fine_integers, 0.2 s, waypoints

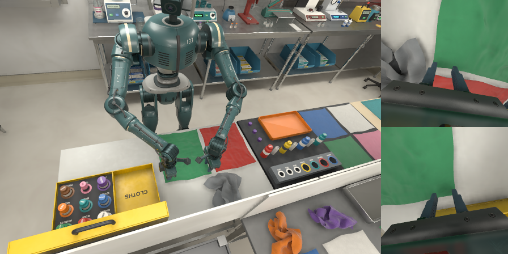R 550 -132 39, -1 0 -100, 100 0 -1, 36. L 559 84 40, -1 1 -100, -100 2 1, 36. Base. Camera 961 -267 961, -57 28 -77, 30 94 13
55049,-13232,3851,-22245,-22158,125,3599,55903,8353,3972,22025,-22374,-223,3618,0,0,0

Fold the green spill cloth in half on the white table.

55037,-13225,2601,-22253,-22155,126,3599,55764,8376,2857,22030,-22368,-220,3618,0,-15,0
